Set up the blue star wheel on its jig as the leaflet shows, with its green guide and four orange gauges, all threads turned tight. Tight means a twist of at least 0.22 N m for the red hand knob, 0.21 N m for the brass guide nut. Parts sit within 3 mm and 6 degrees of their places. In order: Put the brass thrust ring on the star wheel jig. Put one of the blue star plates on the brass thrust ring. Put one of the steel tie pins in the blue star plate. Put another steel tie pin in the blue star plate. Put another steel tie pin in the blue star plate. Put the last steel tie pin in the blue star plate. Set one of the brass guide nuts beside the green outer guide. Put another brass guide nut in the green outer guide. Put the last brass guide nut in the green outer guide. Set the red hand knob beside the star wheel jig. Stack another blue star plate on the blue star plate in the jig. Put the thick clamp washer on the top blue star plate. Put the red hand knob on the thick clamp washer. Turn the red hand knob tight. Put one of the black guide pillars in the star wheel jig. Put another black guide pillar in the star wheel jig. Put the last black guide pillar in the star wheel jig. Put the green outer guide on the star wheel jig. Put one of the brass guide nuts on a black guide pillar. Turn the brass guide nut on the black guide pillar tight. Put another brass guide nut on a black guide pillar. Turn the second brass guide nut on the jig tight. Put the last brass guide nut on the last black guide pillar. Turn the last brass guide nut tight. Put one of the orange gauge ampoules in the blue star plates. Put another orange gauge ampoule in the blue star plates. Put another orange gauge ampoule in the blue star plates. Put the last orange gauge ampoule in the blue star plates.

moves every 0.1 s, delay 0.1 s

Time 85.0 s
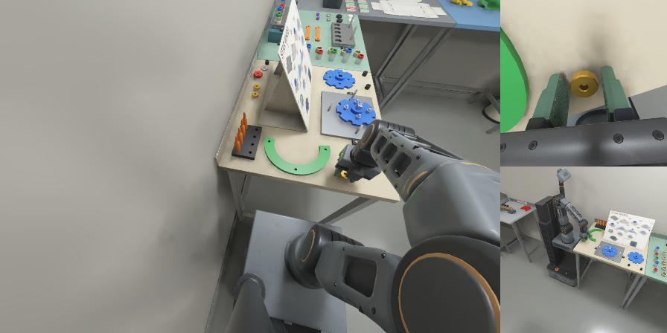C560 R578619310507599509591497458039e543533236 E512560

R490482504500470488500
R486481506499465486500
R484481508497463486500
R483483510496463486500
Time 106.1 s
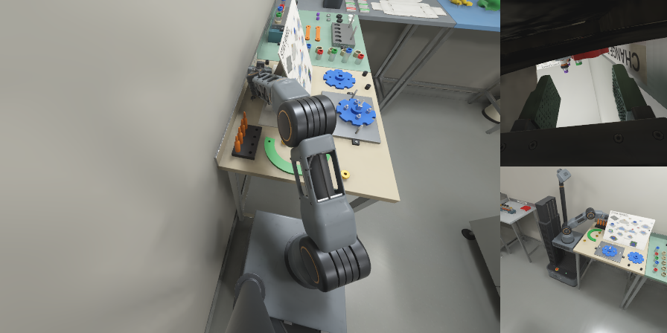C560 R514612438508534594401496510060e533567315 E512560

hold
hold
hold
R499501503
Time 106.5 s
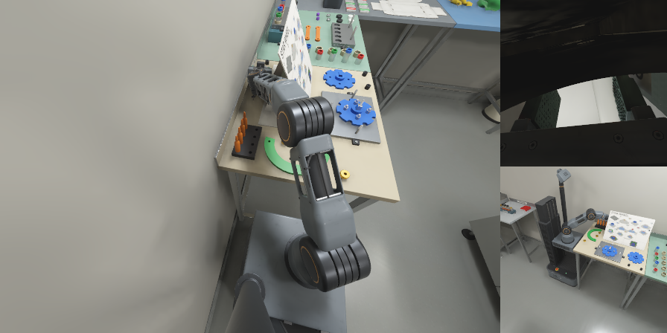C560 R514613439508534594401496510060e533568315 E512560

R498502505
R499504507500499500500
R500504507
R502505508
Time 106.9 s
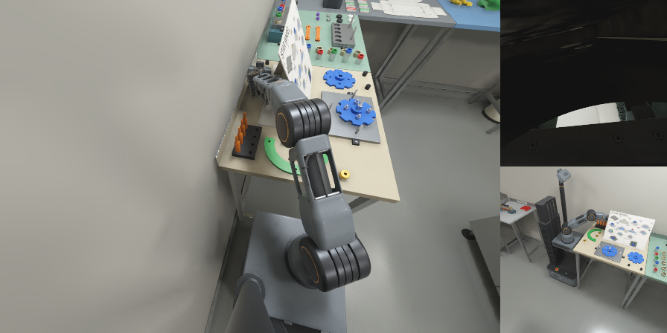C560 R514614441507534594401496509060e532570317 E512560

R501505508
R501504507500500501500
R501503506
hold
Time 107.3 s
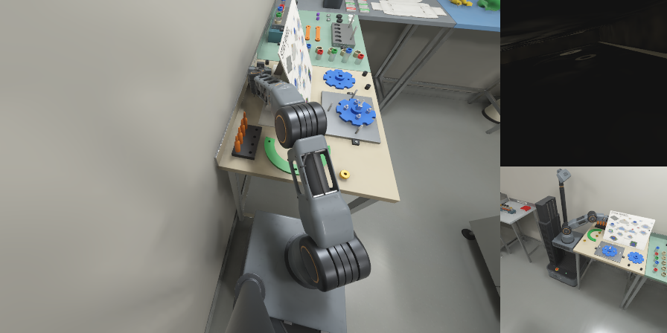C560 R514616444507535594401495509060e533575319 E512560

hold
hold
R500500500500500500460
R500500500500500500460
R500500500500500500460
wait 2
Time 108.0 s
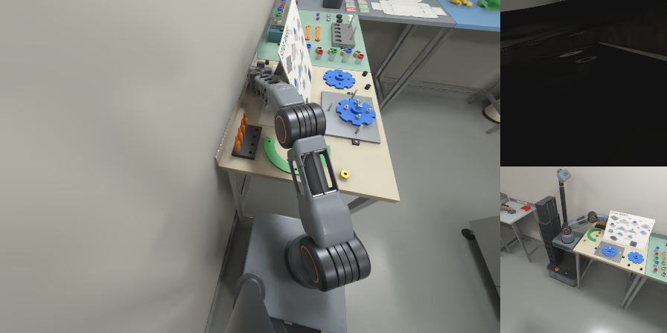C560 R514616445507535594401495509060e533575319 E512560

R500500500500500500460
R500500500500500500460
R500500500500500500490
R500500500500500500490
R500500500500500500490
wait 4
R500496495
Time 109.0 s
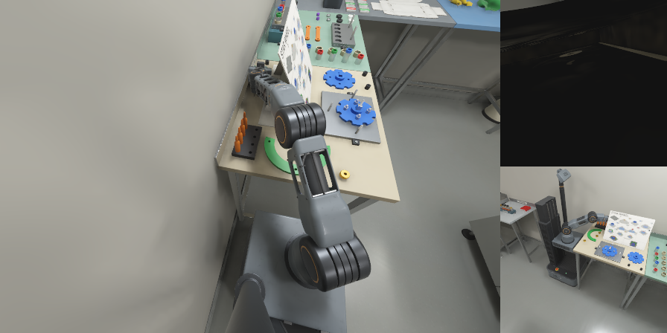C560 R514616445507535594401495509041e533575320 E512560

R499493490
R499489485501500499500
R501487483501501498500
R502484479501502497500
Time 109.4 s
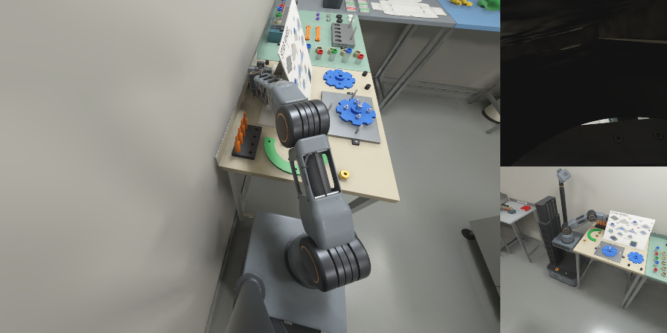C560 R514613440507534594400496509041e533568315 E512560

R502482475501503495500
R500481471501503494500
R498479466502502492500
R496477460502501491500
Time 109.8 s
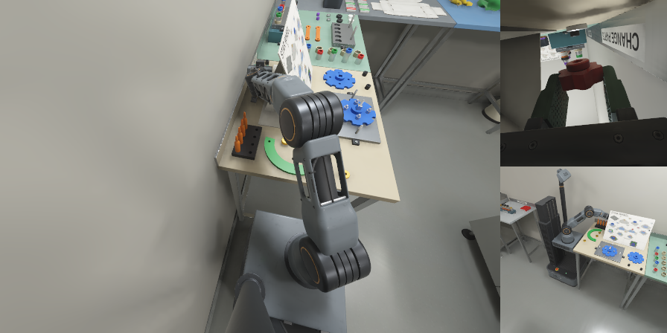C560 R515606431512532594401502512041e533559309 E512560

R494475454503500490500
R493476451503500490500
R492479449502500491500
R493484446500501493500
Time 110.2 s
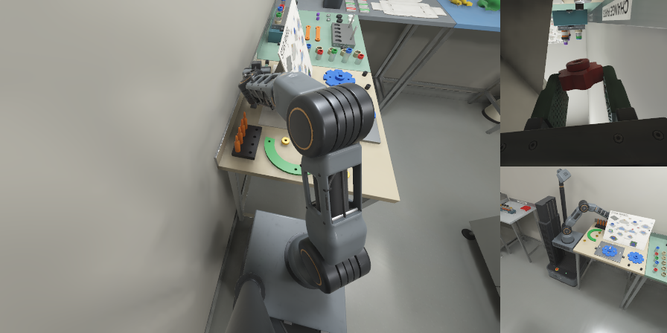C560 R512596412516525595402515513041e533546294 E512560

R496488444499502495500
R502494443497504498500
R507501444495505501500
R514508445493508504500
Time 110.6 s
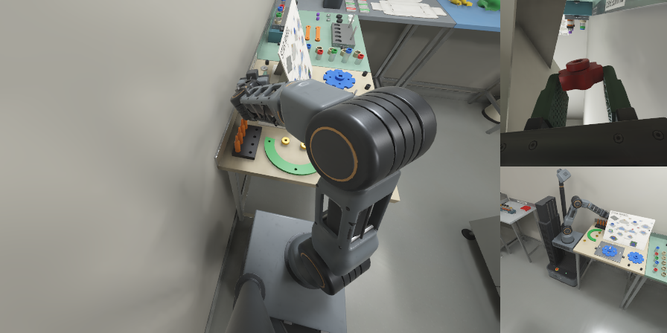C560 R511591385521526594404522516041e538535272 E512560

R520513447492510507500
R527518451491513509500
R534520454491515511500
R539521459492517511500
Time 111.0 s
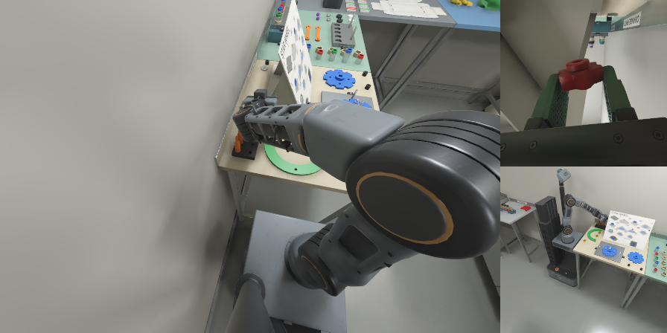C560 R521597363532538587405514529041e545532259 E512560

R544520463493518511500
R549517468495520510500
R553514473497521508500
R555512477499521505500
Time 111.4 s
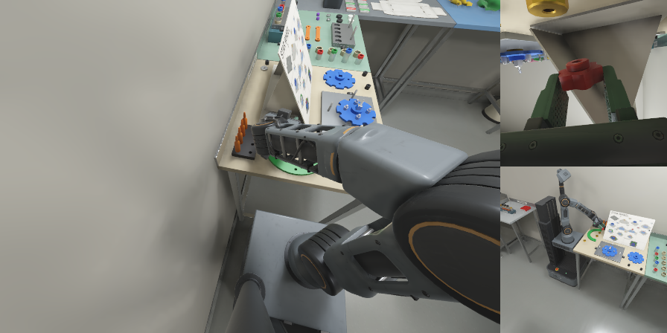C560 R540604349546551573414503551041e551531250 E512560

R558509479501521502500
R558506482502522499500
R559505483503522497500
R560505484503523496500
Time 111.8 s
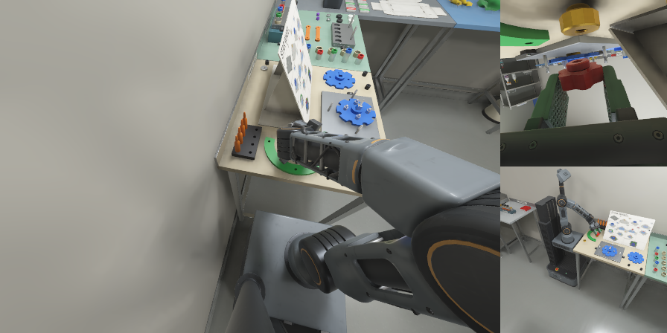C560 R561607341562551560431500572041e552531247 E512560

R560505484503523495500
R558505484503524493500
R557506484504524492500
R551506486504523493500
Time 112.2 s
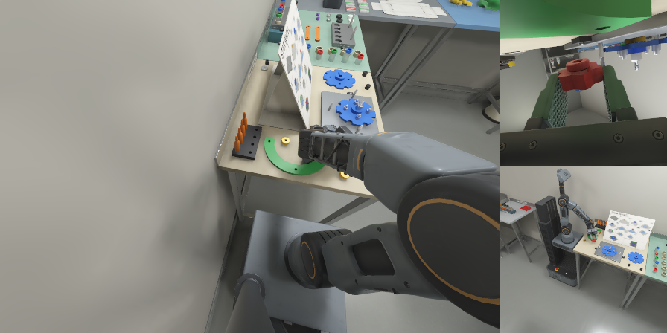C560 R586610334582543538458500591041e550531253 E512560

R543507487504520494500
R529506490504515496500
R518505494503510497500
R508503497501506499500
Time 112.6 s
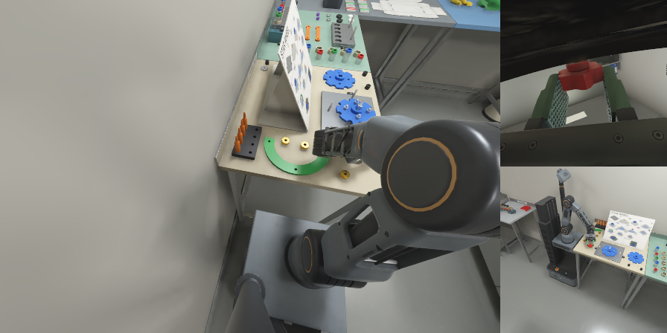C560 R604612329593534514486496599041e552533266 E512560

R503501500
hold
hold
R500503500
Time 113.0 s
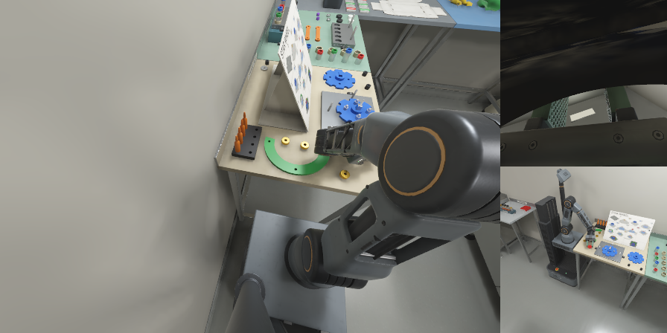C560 R606613328594534511490496599041e552533267 E512560

R500506501
R500508501
R500507500
hold
